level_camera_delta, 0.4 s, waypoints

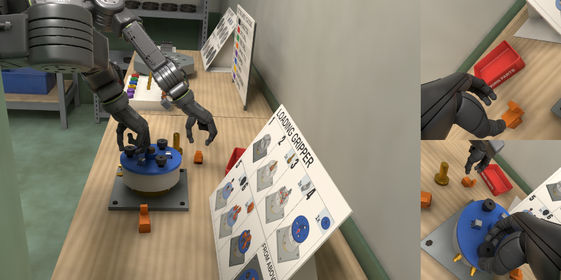R -165 468 910, -18 98 -1, 98 18 12, 24, tips 12 21 105, 20 58 105, 5 57 106, -8 34 55, -18 33 50. L 5 514 1077, 0 100 2, -100 0 7, 32, tips 13 -17 104, 20 -62 105, 5 -61 105, -8 -34 56, -18 -32 50. Base. Camera 1447, 3 43 90, 100 -7 0

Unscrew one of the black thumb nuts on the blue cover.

R500500500499403500483t503512497i499495499m500494497r500500497l501500498 L500500500500500500499t500500500m500500500r500500499l500500500 B500500500
